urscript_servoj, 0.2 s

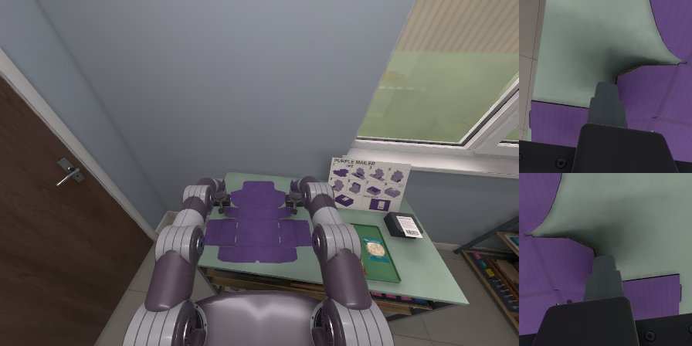R joints 0 75 9 53 -1 38 2, 602 -196 42, 8 -1 -100, -2 -100 1, 0. L joints 1 77 9 49 -1 40 0, 609 197 42, 7 1 -100, -1 -100 -1, 0. Torso joints 759. Base. Camera 26 -1 880, 73 -1 -69, -1 -100 0
servoj([0.0073, 1.3142, 0.1620, 0.9275, -0.0224, 0.6595, 0.0319]) # right
rq_move(255) # right
servoj([0.0100, 1.3463, 0.1563, 0.8586, -0.0197, 0.7037, -0.0029]) # left
rq_move(255) # left
set_torso([0.759])
set_base([0.000, 0.000, 0.0000])

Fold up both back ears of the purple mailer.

servoj([-0.0097, 1.2865, 0.1638, 0.9449, -0.0036, 0.6690, 0.0335]) # right
rq_move(254) # right
servoj([-0.0069, 1.3180, 0.1587, 0.8771, -0.0015, 0.7134, 0.0011]) # left
set_base([0.000, 0.000, -0.0002])
